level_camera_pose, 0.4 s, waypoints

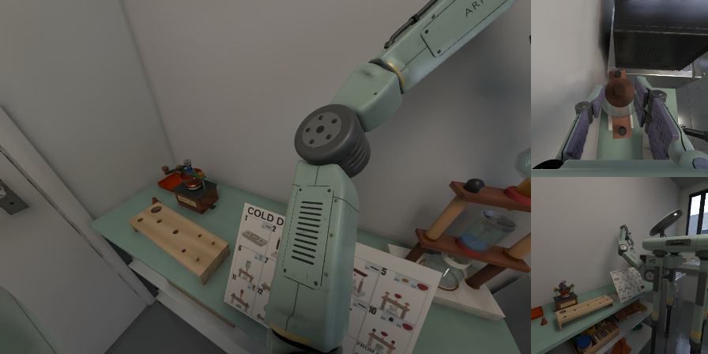R 492 56 271, 57 78 -25, -40 0 -92, 42. Base. Camera 1347, 0 57 82, 100 0 0
R623514318557578475460500408042 B500500500

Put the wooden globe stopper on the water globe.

R612508323557578475460500408070
